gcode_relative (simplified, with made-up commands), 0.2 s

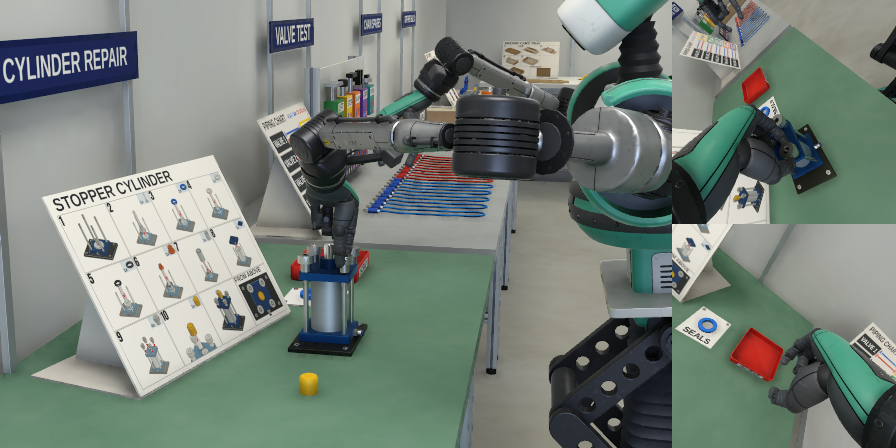R 447 -289 230, 0 0 -100, 100 -1 0, 23, tips 15 20 124, 15 73 125, 6 44 75, -10 40 66, -22 39 60. L 463 129 146, 0 1 -100, 0 100 1, 9, tips 14 -30 124, 16 -63 126, 6 -43 70, -10 -40 62, -21 -39 56. Base. Camera 177 1563 525, 20 -96 -22, -98 -20 0

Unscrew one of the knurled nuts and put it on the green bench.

T1 G91 G1 X0.0 Y0.0 Z0.0 A0.0 B0.0 C0.0 S22.6
T2 G91 G1 X0.6 Y0.6 Z0.0 A0.0 B-0.2 C19.4 S0.0
T2 M100 (middle) 0.0 -0.1 -1.6
T2 M100 (ring) 0.9 0.1 -1.6
T2 M100 (little) -0.5 0.8 -1.4
